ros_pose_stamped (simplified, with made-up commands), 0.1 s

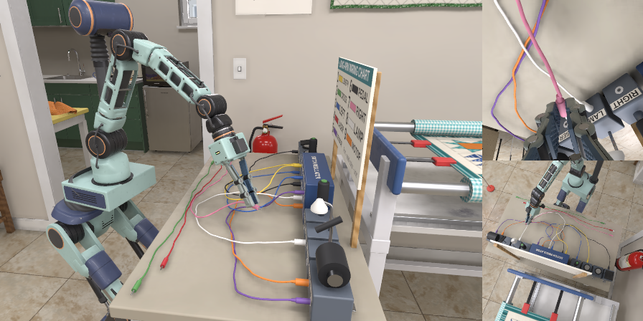R 629 -92 136, 48 -15 -86, 28 96 -1, 11. Base. Camera 918 -838 548, -37 86 -35, 92 39 0
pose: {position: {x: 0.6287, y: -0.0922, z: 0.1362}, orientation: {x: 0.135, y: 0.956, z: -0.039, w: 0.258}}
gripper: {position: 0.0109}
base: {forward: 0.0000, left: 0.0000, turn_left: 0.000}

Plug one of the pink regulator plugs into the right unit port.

pose: {position: {x: 0.6627, y: -0.0457, z: 0.1398}, orientation: {x: 0.031, y: 0.964, z: -0.007, w: 0.262}}
gripper: {position: 0.0000}
